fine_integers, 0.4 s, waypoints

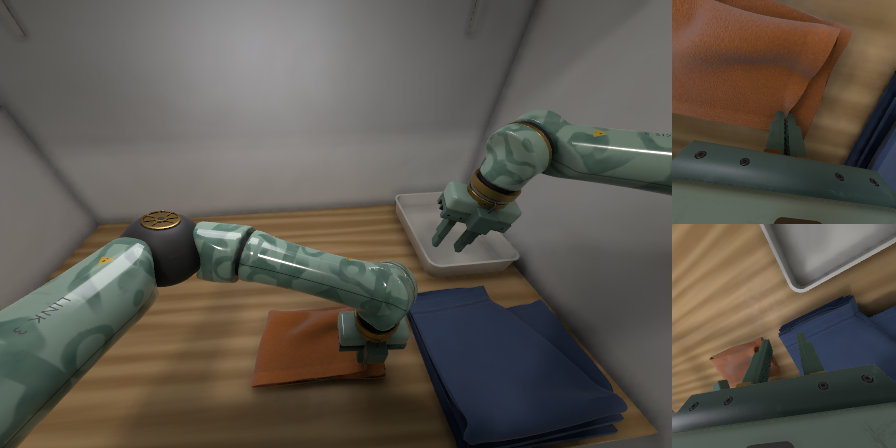R 523 -221 974, 12 17 -98, -15 -97 -18, 35. L 376 -54 815, -1 7 -100, 6 -100 -7, 3. Base. Head 0 40. Camera 181 0 1310, 76 0 -65, 0 -100 0
52314,-22138,97376,-29495,2414,-1519,3496,37638,-5351,81492,-30718,-974,68,278,0,0,0,-5,7014

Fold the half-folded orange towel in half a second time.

52295,-22140,97367,-29497,2413,-1519,3496,37541,-6090,81625,-30450,-972,86,188,-3,-9,-3,-27,7011
